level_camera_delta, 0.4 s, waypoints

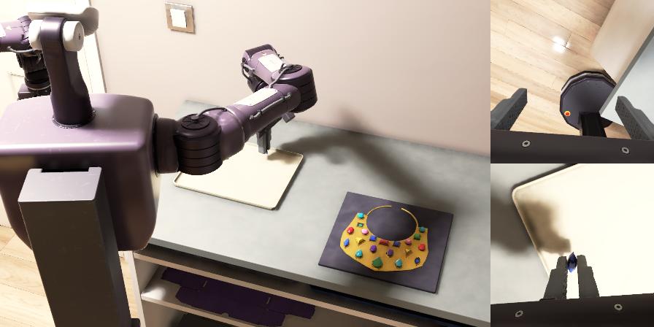R 12 1274 1654, 0 100 0, -58 0 -81, 11. L -543 1120 1567, 0 100 0, 100 0 0, 110. Base. Camera 1320, -2 63 78, 100 3 0

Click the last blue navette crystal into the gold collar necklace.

R595487389500533500489 L501500499500500500500 B500500500
